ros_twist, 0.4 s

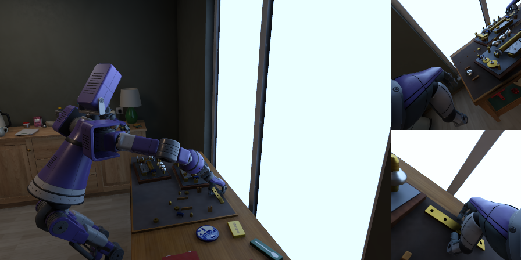R 563 -475 13, 0 0 -100, 87 -49 0, 19, tips 17 23 106, 17 71 108, 6 43 75, -10 40 66. L 471 429 204, 0 0 -100, -87 50 0, 70, tips 15 -4 124, 24 -89 125, 7 -89 125, -10 -40 66. Base. Camera -410 -1273 748, 68 68 -27, 71 -70 0

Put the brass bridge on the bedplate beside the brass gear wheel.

right_twist: {linear: {x: 0.000, y: 0.000, z: -0.011}, angular: {x: 0.00, y: 0.00, z: 0.00}}
right_gripper: {position: 0.019}
right_thumb: {thumb_x: 0.000, thumb_y: 0.003, thumb_z: 0.000}
right_index: {index_x: 0.000, index_y: -0.003, index_z: 0.000}
right_middle: {middle_x: 0.000, middle_y: 0.000, middle_z: 0.000}
right_ring: {ring_x: 0.000, ring_y: 0.000, ring_z: 0.000}
left_twist: {linear: {x: 0.000, y: 0.000, z: 0.000}, angular: {x: 0.00, y: 0.00, z: 0.00}}
left_gripper: {position: 0.070}
left_thumb: {thumb_x: 0.000, thumb_y: 0.000, thumb_z: 0.000}
left_index: {index_x: 0.000, index_y: 0.000, index_z: 0.000}
left_middle: {middle_x: 0.000, middle_y: 0.000, middle_z: 0.000}
left_ring: {ring_x: 0.000, ring_y: 0.000, ring_z: 0.000}
cmd_vel: {linear: {x: 0.000, y: 0.000}, angular: {z: 0.000}}
